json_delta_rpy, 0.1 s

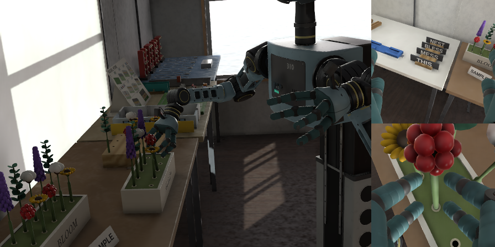R 471 -289 157, 58 42 -69, 59 -81 0, 22, tips 19 -19 131, 19 19 131, -19 19 131, -19 -19 131. L 376 428 436, 96 -14 -23, -11 -99 13, 112, tips 19 66 131, 19 -66 131, -19 -66 131, -19 66 131. Base. Camera 900 1300 752, -31 -90 -29, -94 35 -8

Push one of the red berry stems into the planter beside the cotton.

{"right": {"position": {"x": 0.7, "y": 0.3, "z": -0.2}, "grip": 0.18, "thumb": {"thumb_x": 0.0, "thumb_y": 3.1, "thumb_z": 0.0}, "index": {"index_x": 0.0, "index_y": -3.5, "index_z": 0.0}, "middle": {"middle_x": 0.0, "middle_y": -2.6, "middle_z": -0.5}, "ring": {"ring_x": 0.0, "ring_y": 2.6, "ring_z": -0.5}}}
